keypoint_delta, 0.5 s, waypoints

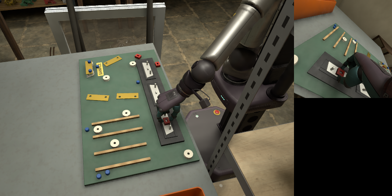R 80 689 503, 0 100 0, -97 0 -23, 12, tips 15 28 125, 15 67 126, 7 45 63, -10 43 56, -22 42 51. Base. Camera 737, 1 75 66, 100 -1 0

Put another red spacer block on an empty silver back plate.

R493472527507501494491501503t500494500i500505500m499499511r500498509l501497507
